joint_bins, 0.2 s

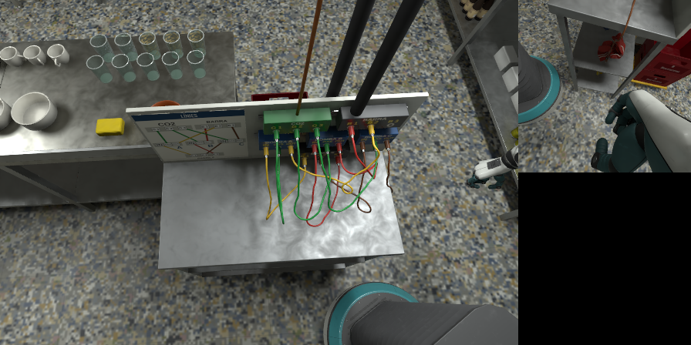R joints 21 52 83 71 -105 -37, 376 -485 891, -47 -5 -88, 65 66 -38, 13, tips 17 28 106, 17 67 108, 7 44 74, -10 40 66, -21 39 60. Torso joints 360. Base. Camera 529 396 2003, 30 -20 -93, -56 -83 -1

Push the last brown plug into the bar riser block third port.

126 132 132 133 130 130 34 128 128 128 128 128 128 128 128 128 128 128 128 128 128 128 113 128 128 128
